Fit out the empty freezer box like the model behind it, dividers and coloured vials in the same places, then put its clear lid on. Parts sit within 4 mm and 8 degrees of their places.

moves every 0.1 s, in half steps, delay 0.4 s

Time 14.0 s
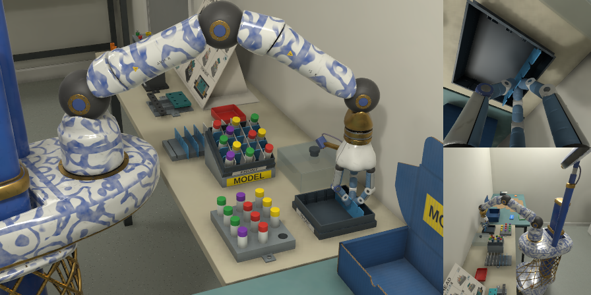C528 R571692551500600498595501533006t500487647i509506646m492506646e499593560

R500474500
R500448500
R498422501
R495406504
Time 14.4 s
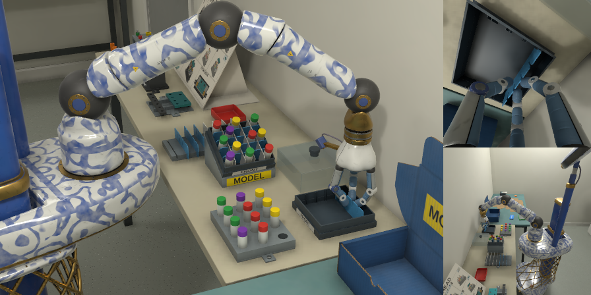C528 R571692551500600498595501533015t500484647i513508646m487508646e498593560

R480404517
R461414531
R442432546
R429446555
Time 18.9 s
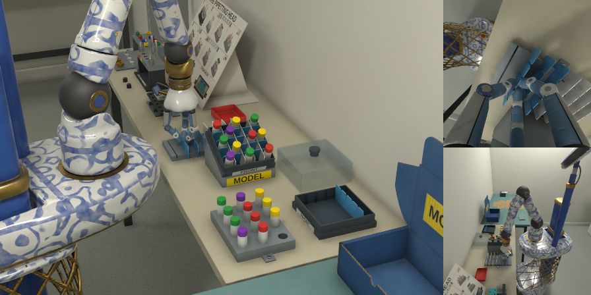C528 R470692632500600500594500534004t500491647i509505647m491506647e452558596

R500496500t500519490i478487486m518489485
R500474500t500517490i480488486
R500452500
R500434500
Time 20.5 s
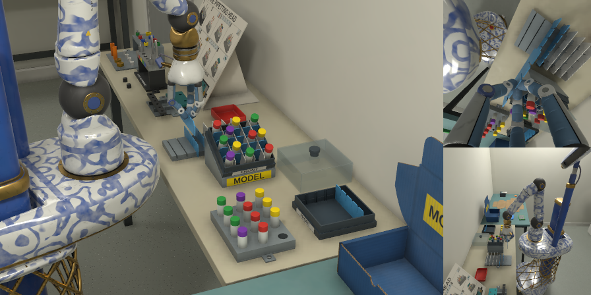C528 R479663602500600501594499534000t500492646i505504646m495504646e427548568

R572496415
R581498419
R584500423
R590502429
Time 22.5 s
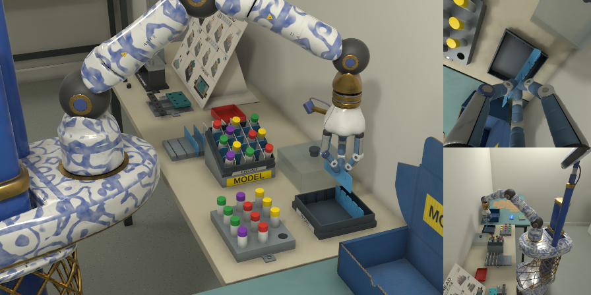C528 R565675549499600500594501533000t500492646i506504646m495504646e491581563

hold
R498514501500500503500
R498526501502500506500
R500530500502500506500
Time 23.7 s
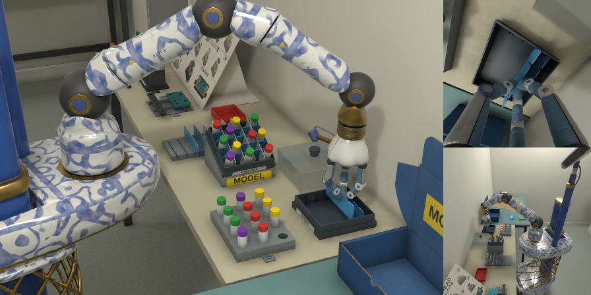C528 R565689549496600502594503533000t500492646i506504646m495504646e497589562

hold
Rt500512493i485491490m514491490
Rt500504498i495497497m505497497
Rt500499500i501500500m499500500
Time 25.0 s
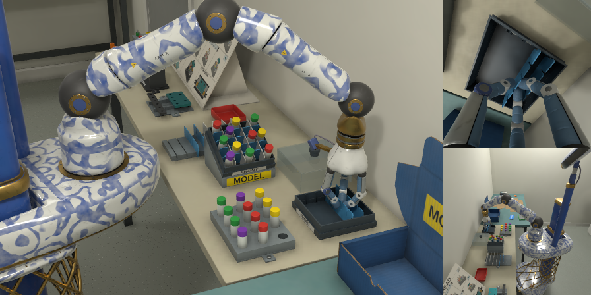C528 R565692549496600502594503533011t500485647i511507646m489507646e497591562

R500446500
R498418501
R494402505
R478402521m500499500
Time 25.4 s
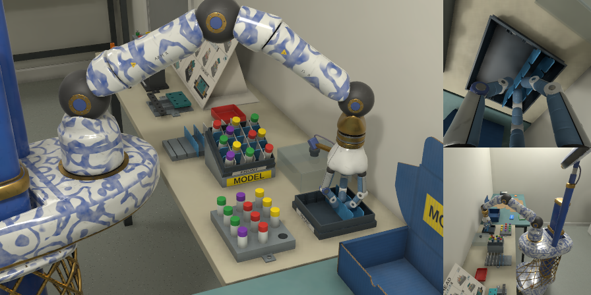C528 R565691549496600502594503533015t500484647i514508646m487508646e497590562

R461412538
R444430555
R432446565500500500500
R423458573
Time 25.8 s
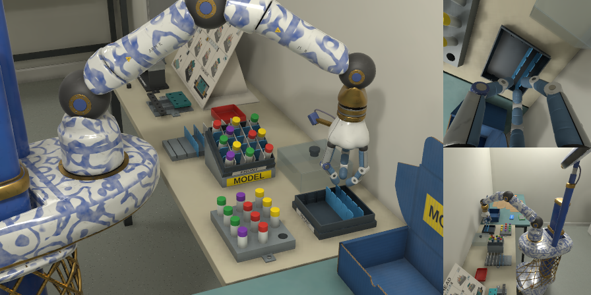C528 R563672551497600502594502533016t500484647i514508646m486508647e490580563

R420466576500498500500
R420474578
R420480578
R418486580498500501500
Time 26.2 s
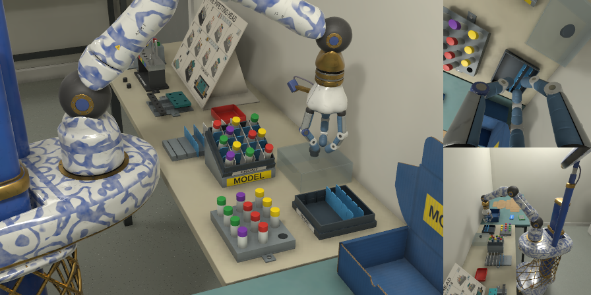C528 R550659564498600502594502533016t500484647i514508646m486508647e476566569

R418490580
R418494580
R418498580
R417502578500498500500
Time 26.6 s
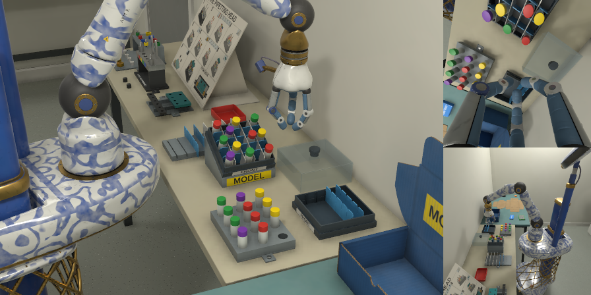C528 R533655580498600501594501534016t500484647i514508646m486508647e461557574

R417506578
R418510580
R420512578
R420518578500500500500
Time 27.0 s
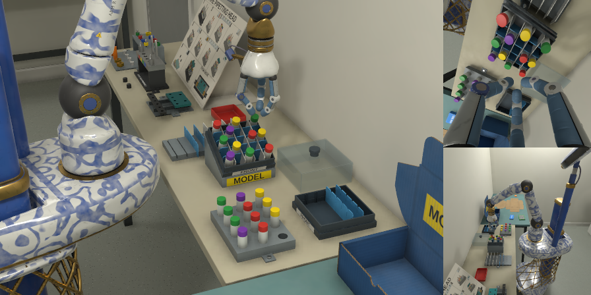C528 R513654599499600500594501534016t500484647i514508646m486508647e448552575

R421522577
R423530573
R426536570
R434548564502498499500
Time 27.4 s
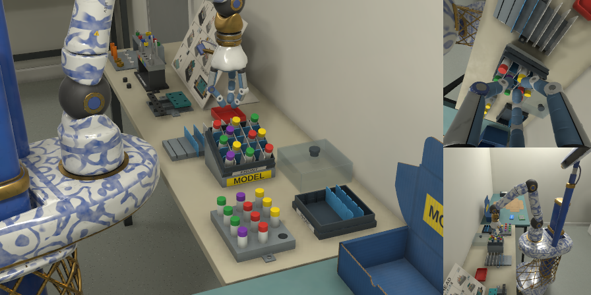C528 R498657614500600500594501534016t500484647i514508646m486508647e441550577

R444560555
R463574537
R481584518
R494584505
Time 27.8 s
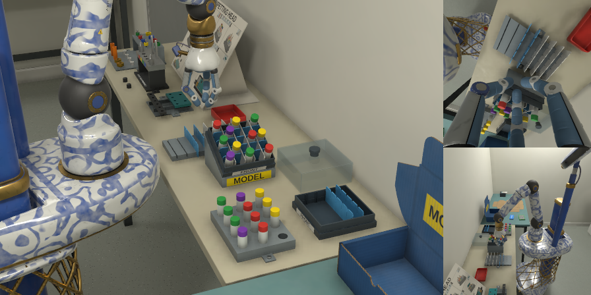C528 R482665629500600499594500535016t500484647i514508646m486508647e440551582

R498576501
R500562497
R500544497
R500524500
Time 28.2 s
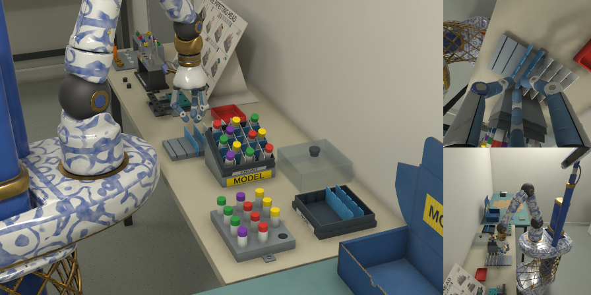C528 R477682634500600500594500535016t500484647i514508646m486508647e447556593

R500508500
hold
hold
hold
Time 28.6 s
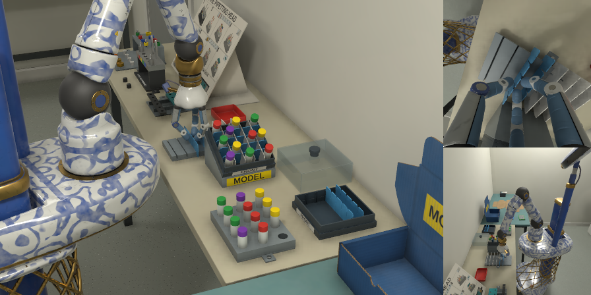C528 R477692634500600500594500535016t500484647i514508646m486508647e452560599

Rt500503500i499499501m503499500
Rt500505500i497498501m505498500
Rt500505500i496497500m505497500
Rt500505500i495497500m505497500
Rt500505500i495497500m505497500
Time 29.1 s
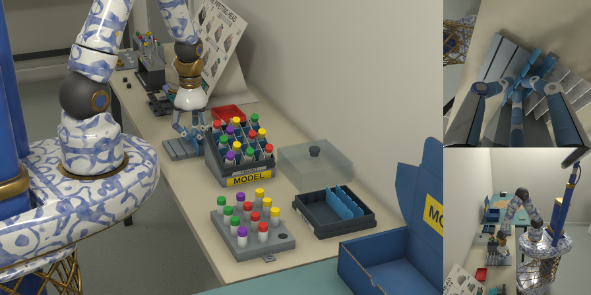C528 R477692634500600500594500535015t500485647i514508646m487508647e452560599

Rt500501500i495497500m501499500
Rt500500499i494496499
Rt500508496i492495495m509494495
Rt500514493i486491489m516490489
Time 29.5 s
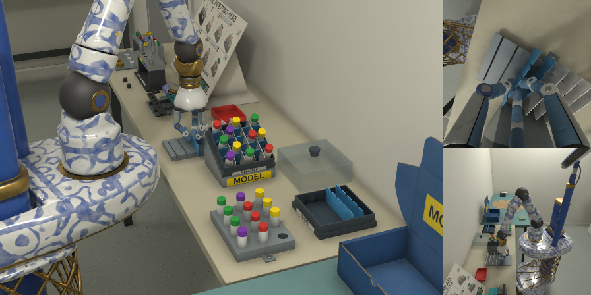C528 R477692634500600500594500535004t500490647i509506647m492505648e452560599

Rt500519490i481488485m522487485
R500494500t500517490m520488485
R500474500
R500450500
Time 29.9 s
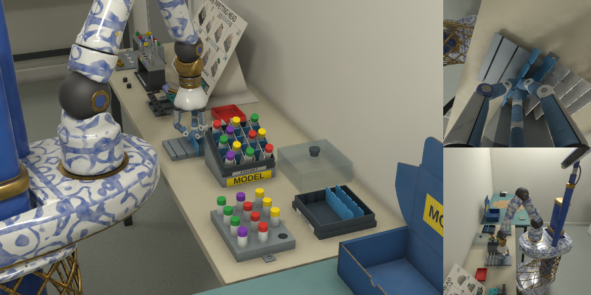C528 R477692634500600500594500535000t500491647i506504647m494504647e452560599

R500430500t500516491
R500420500
R503406497
R509400492
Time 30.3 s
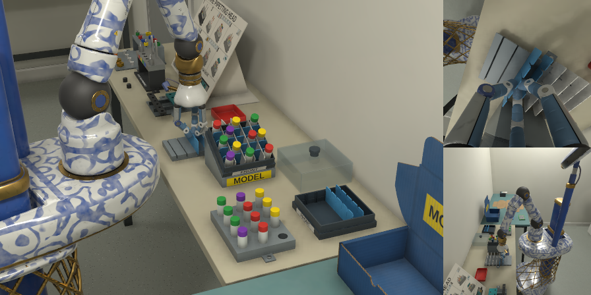C528 R477685634500600500594500535000t500492646i506504646m495504646e450558595

R523404475
R540414458
R557426441
R565440432498502501500
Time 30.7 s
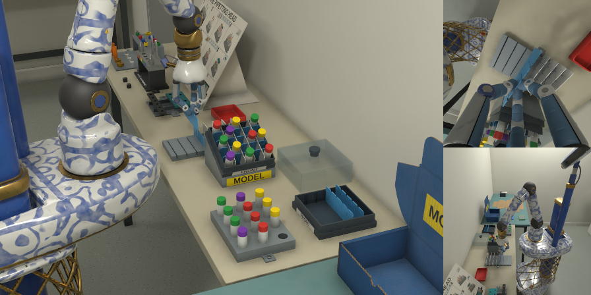C528 R478667633500600501594499535000t500492646i506504646m495504646e440551584

R571452427
R573462422
R576468420i482489487
R578474419
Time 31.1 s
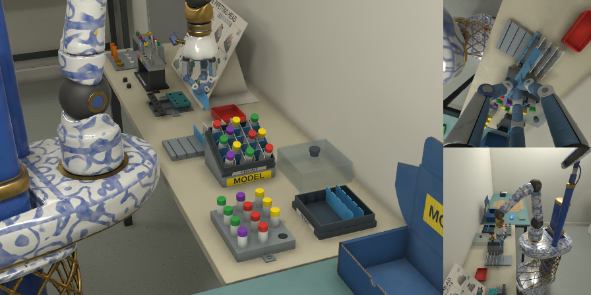C528 R488651622500600501594500535000t500492646i506504646m495504646e435549575

R579482417i482488486
R579490417
R579496417
R579500417
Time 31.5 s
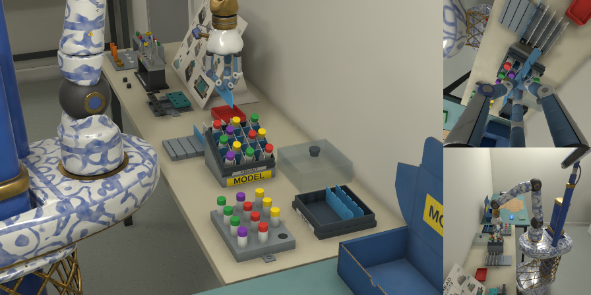C528 R506644603500600501594500534000t500492646i506504646m495504646e437549572

R578504416499502498500
R578508416
R579514417
R576520420
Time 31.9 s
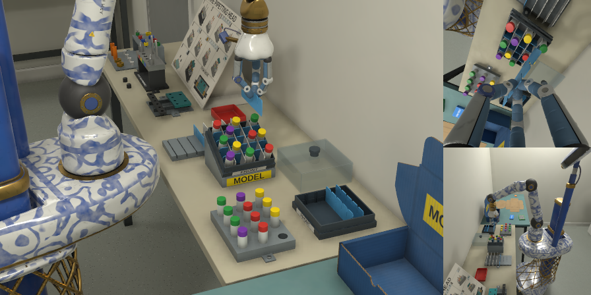C528 R521643587499600500594500534000t500492646i506504646m495504646e447551573

R575528421
R575534421
R573542425
R567550430
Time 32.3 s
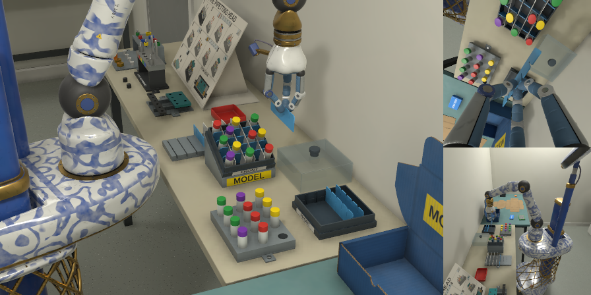C528 R537645570499600500594501534000t500492646i506504646m495504646e461556572

R557564441
R545576454
R526584475
R511588491
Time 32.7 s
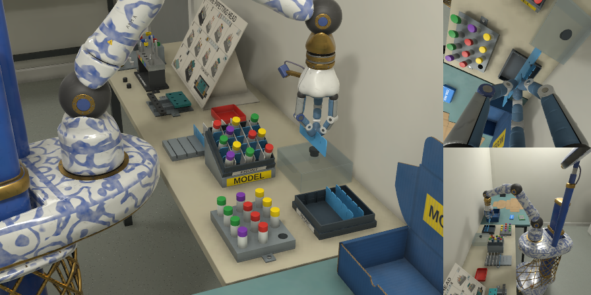C528 R554656552499600500594501534000t500492646i506504646m495504646e477566568

R503578500
R500558503
R498532501i481488485
hold
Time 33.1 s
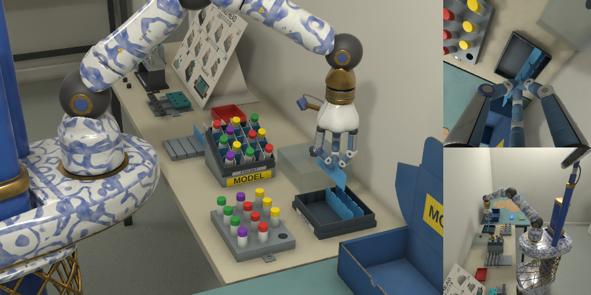C528 R559671547500600500594500534000t500492646i506504646m495504646e487576564

Ri482488486
hold
hold
hold
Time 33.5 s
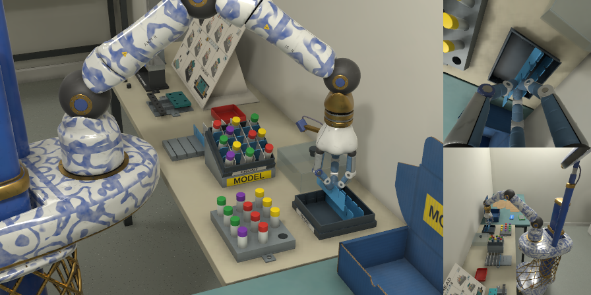C528 R559679547500600500594500533000t500492646i505504646m495504646e489578564

R501512502498502501500
R501524502497502503500
R501528502
R500526500
R499528498
R500532500
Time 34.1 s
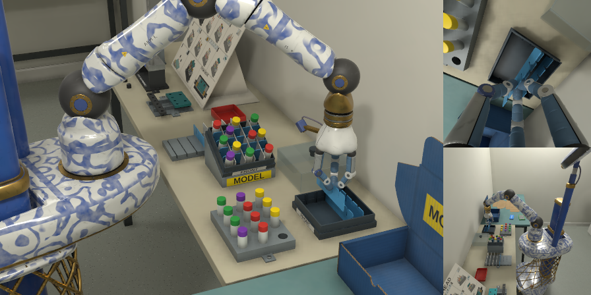C528 R559681547500600499594501533000t500492646i506504646m495504646e490580565

R498534501
R500530500
R500518500
hold
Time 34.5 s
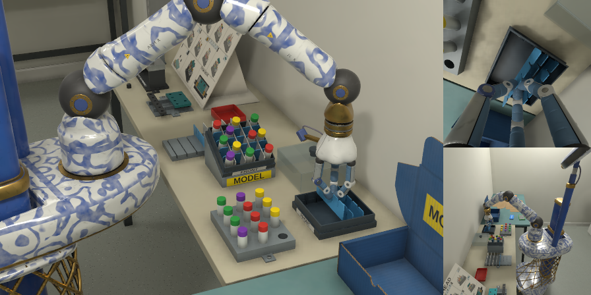C528 R559688547499600499595501533000t500492646i506504646m495504646e492583565

hold
R500500500
Rt500512494i486491490m515491490
Rt500504498i495497497m505497497
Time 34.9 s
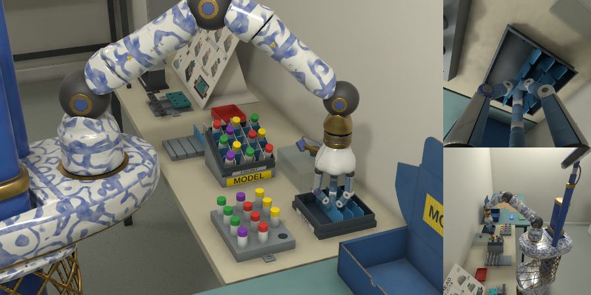C528 R559692547499600499595501533000t500492646i506504646m495504646e494585565

Rt500499500i501500500m499500500
Rt500499500i501500500m499500500
Rt500499500i501500500m499501500
Rt500498499i502501499m498501499
Rt500495499i505502499m495502499
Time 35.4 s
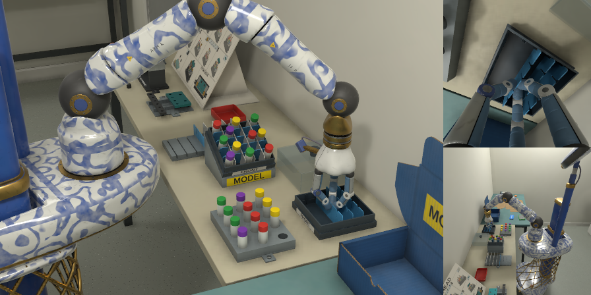C528 R559692547499600499595501533001t500491647i507505647m494505647e494585565

Rt500493499i507503500m494502500
Rt500496500i505502501
hold
R500494500
R500474500
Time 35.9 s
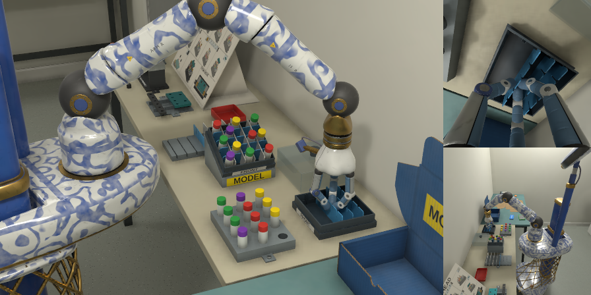C528 R559692547499600499595501533009t500486646i510506646m490507646e494585565

R500448500
R500422500
R495406504
R483404520
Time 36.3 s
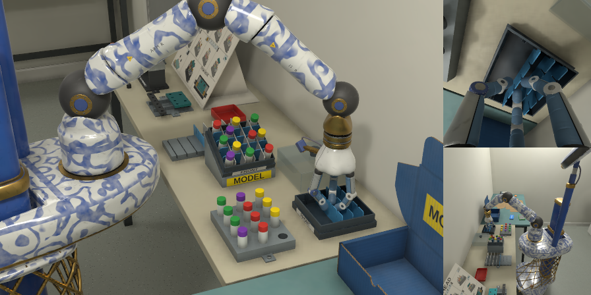C528 R559691547499600499595501533016t500483646i514508647m487508647e493584565

R469412537
R454430557
R443444569
R435458575
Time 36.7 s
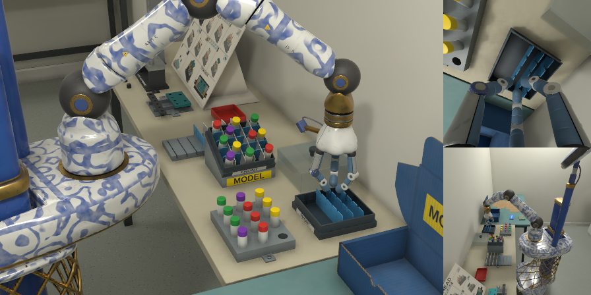C528 R557672549500600499595501533016t500483646i514508647m487508647e486575566

R431466579
R429472583501500502500
R429478583
R429486583
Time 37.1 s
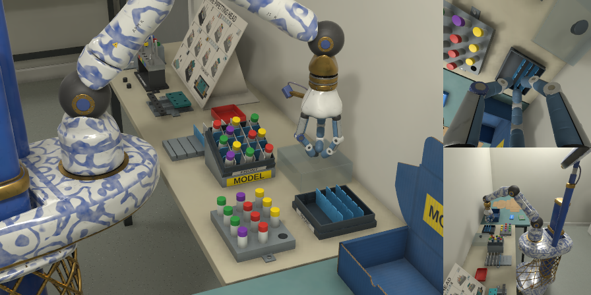C528 R546659562500600498594501533016t500483646i514508647m487508647e472563571

R429490583501498502500
R430494585
R429498586
R429502583
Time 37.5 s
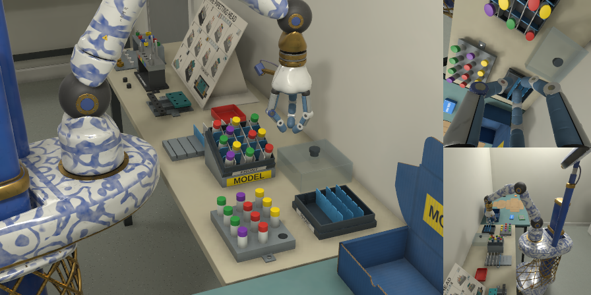C528 R533655577500600499594500533016t500483646i514508647m487508647e459556575

R428506585
R431510582
R430514585
R431518582503498500500
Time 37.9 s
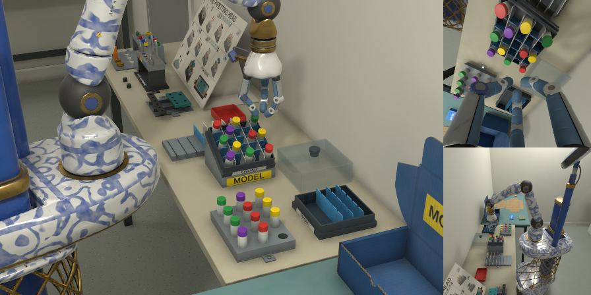C528 R518654596500600499594500534016t500483646i514508647m487508647e448552577

R431522582
R432530578
R437538574
R445550565
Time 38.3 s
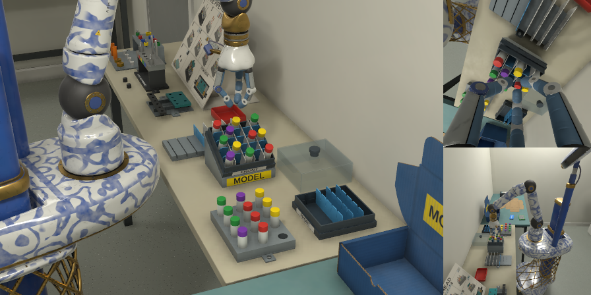C528 R503657613500600499594501534016t500483646i514508647m487508647e443551579

R454564554
R470576536
R486582517
R495580504502498499500
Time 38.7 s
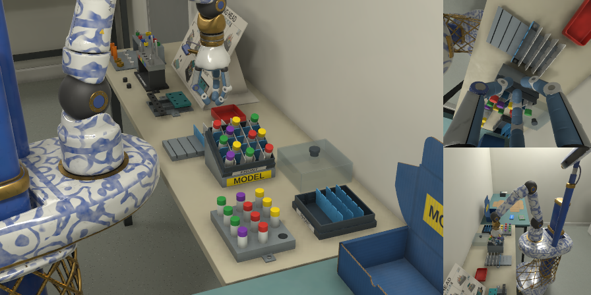C528 R489664630500600500594500534016t500483646i514508647m487508647e443552586

R500574500
R500558500
R499544498
R499524498
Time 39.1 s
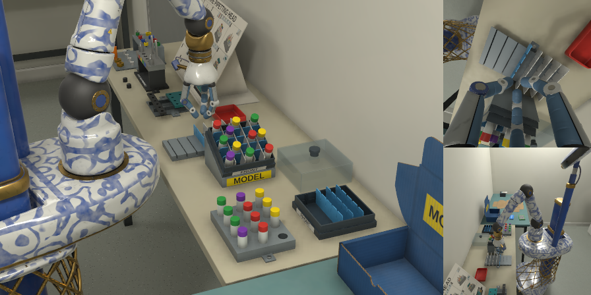C528 R484682636500600500594500535016t500483646i514508647m487508647e449558596

hold
hold
hold
Rt500504500i496497500m504498500
